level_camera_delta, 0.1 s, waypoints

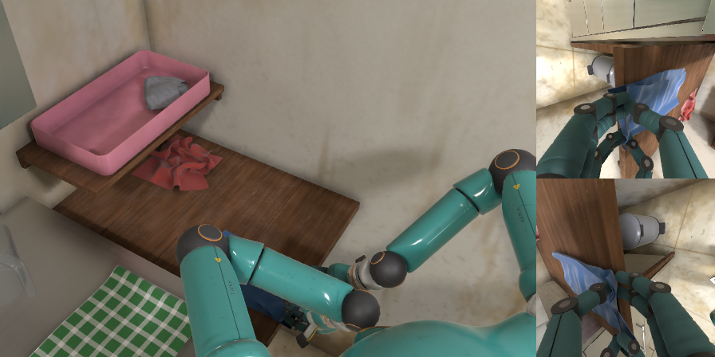R 117 1028 724, -56 76 31, 62 64 -45, 0, tips 0 -22 144, 12 -6 144, -12 -8 143. L 67 1003 645, -47 76 45, -63 -65 44, 0, tips 0 6 145, 12 -2 146, -12 -2 146. Base. Camera 1848, 1 68 73, 100 -2 0

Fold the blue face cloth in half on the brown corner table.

R496494502500500500501t500512496i500494497m500496498 L498492503500501500501t500487493i500510495m500512495 B500500500
